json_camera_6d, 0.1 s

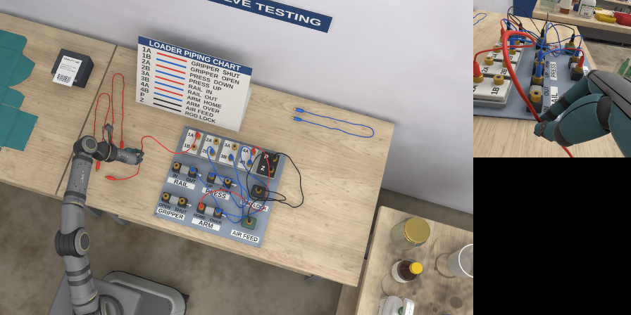R -339 -15 1911, 34 -18 92, 78 60 -17, 0, tips 13 32 105, 14 43 106, 5 38 53. Base. Camera 1957, 2 -29 -96
{"arm": {"position": [-0.339, -0.015, 1.911], "rotation": [0.520, -0.781, -0.345, 0.784, 0.597, -0.171], "gripper": 0.000, "thumb": [0.013, 0.032, 0.105], "index": [0.014, 0.043, 0.106], "middle": [0.005, 0.038, 0.053]}, "base": [0.000, 0.000, 0.000]}

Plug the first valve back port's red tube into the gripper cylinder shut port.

{"arm": {"position": [-0.315, -0.013, 1.954], "rotation": [0.525, -0.784, -0.331, 0.784, 0.597, -0.169], "gripper": 0.000, "thumb": [0.014, 0.043, 0.101], "index": [0.016, 0.032, 0.101], "middle": [0.005, 0.038, 0.052]}, "base": [0.000, 0.000, 0.000]}
